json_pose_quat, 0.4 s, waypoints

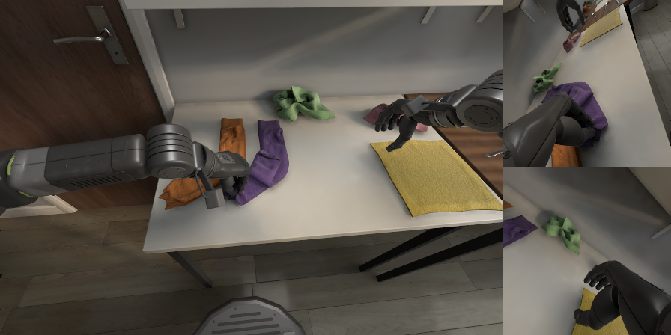R 511 -387 112, 8 0 -100, 99 -7 8, 52, tips 15 13 124, 21 80 125, 4 80 125, -13 81 122, -28 83 109. L 435 2 26, 0 0 -100, -52 85 0, 0, tips 15 -39 125, 20 -53 126, 3 -51 125, -12 -47 121, -28 -49 109. Base. Head -5 42. Camera 164 -9 466, 61 -6 -79, -9 -100 1
{"right": {"position": [0.511, -0.387, 0.112], "rotation": [0.029, 0.730, 0.682, 0.029], "gripper": 0.052, "thumb": [0.015, 0.013, 0.124], "index": [0.021, 0.080, 0.125], "middle": [0.004, 0.080, 0.125], "ring": [-0.013, 0.081, 0.122], "little": [-0.028, 0.083, 0.109]}, "left": {"position": [0.435, 0.002, 0.026], "rotation": [0.001, 0.272, -0.962, -0.001], "gripper": 0.000, "thumb": [0.015, -0.039, 0.125], "index": [0.020, -0.053, 0.126], "middle": [0.003, -0.051, 0.125], "ring": [-0.012, -0.047, 0.121], "little": [-0.028, -0.049, 0.109]}, "base": [0.000, 0.000, 0.000], "head": [-0.087, 0.732]}

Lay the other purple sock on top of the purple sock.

{"right": {"index": [0.021, 0.081, 0.125], "middle": [0.004, 0.081, 0.125], "ring": [-0.012, 0.080, 0.122]}, "left": {"position": [0.459, -0.032, 0.070], "rotation": [0.021, 0.323, -0.944, -0.069], "thumb": [0.019, -0.073, 0.109], "index": [0.019, -0.034, 0.118], "middle": [0.005, -0.043, 0.120]}}
